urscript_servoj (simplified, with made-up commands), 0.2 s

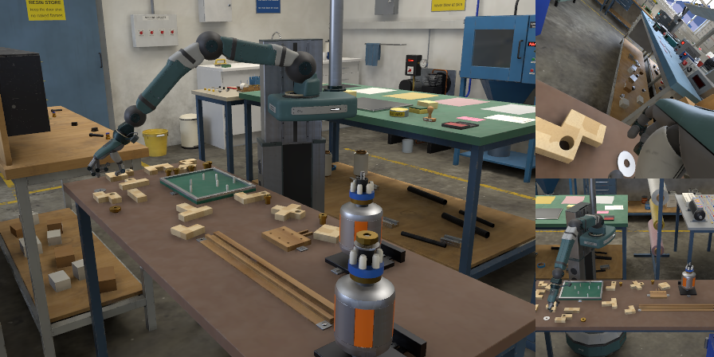R joints 87 69 67 7 0, 116 -714 62, 0 1 -100, 5 -100 -1, 30, tips 15 16 108, 16 78 108, 6 43 74. Torso joints 732. Base. Camera 1892 -479 569, -94 18 -29, 19 98 -2
servoj([1.5138, 1.2072, 1.1680, 0.1271, 0.0055])
rq_move(174)
set_thumb([0.015, 0.016, 0.108])
set_index([0.016, 0.078, 0.108])
set_middle([0.006, 0.043, 0.074])
set_torso([0.732])
set_base([0.000, 0.000, 0.0000])

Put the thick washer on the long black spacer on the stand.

servoj([1.5583, 1.3234, 0.9774, 0.1903, -0.0028])
rq_move(173)
set_thumb([0.016, 0.015, 0.108])
set_index([0.016, 0.079, 0.108])
set_middle([0.006, 0.044, 0.074])
set_base([0.000, 0.000, -0.0004])
